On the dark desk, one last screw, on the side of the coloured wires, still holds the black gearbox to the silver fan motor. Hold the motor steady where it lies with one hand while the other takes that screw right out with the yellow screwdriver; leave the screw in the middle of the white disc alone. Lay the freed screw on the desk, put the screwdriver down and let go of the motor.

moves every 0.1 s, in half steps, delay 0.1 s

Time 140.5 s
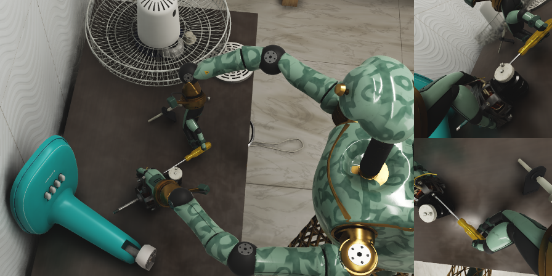C560 R505890468542538418467591526010t513526605i519549606m503549605e548836499 L475890438488599512560517422071t503501603i519416606m504419605e527838372

R500490492551504540500 L506508500
R502488490559504544500
R502488488566504550500t503517494i497485493
R504488486570502554500
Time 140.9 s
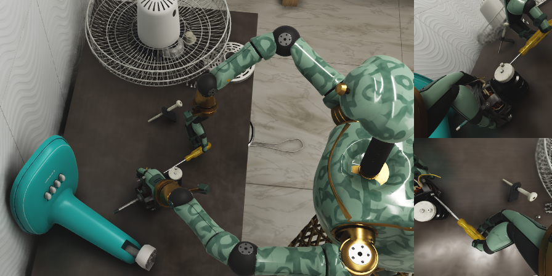C560 R505890468524577441446561558011t513526604i519549606m503549605e554822502 L475890438488599512560517422071t503501603i518416606m504419605e527838372

R508490486570502552500
R510492488570502552500e469454403
R508494490553500544500t504517495i500486494e470490429
R506496496521500523500e485504473
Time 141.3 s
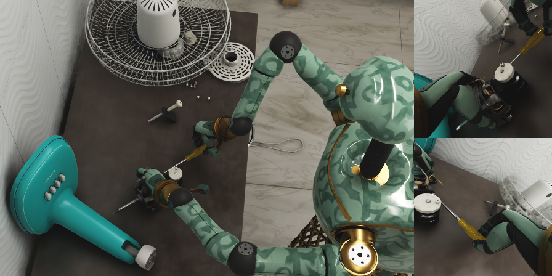C560 R505889467492598484435508576010t513526604i516549606m503549605e551805485 L475890438488599512560517422071t503500603i519415606m504419605e527838372

R504500506488500494500 L506508500
R502504512457498465500e530510569
R496504512436496450500e533534589
R492504508428496450500e521574591
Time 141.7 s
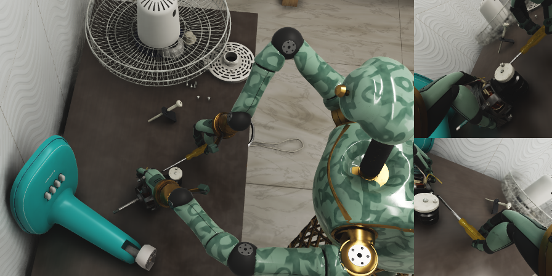C560 R506889468495598479435513575010t513525605i516549605m503548605e553806489 L475890438488599512560517422071t503500603i519415606m504419605e527838372

R492508506428496450500e502598568
R498510506434496452500
R500508502439496458500t501518494i501487495m500498499
R498508500445496460500 L506508498
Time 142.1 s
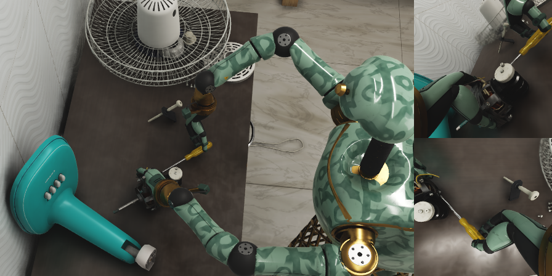C560 R505890468532563429454576546010t514526605i515549605m503548605e554824503 L475890438488599512560517422071t503501603i519416606m504419605e527838372

R496506498457498471500
R496502494
R498496494508500506500
R500492494535502525500
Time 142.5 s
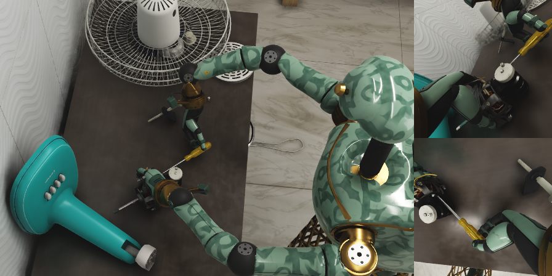C560 R505890468542538418467591526010t513526605i516549606m503549605e548836499 L475890438488599512560517422071t503501603i519416606m504419605e527838372

R504490494549502536500
R506490494555502540500 L506508500
R506490492563504546500
R508490488568504552500
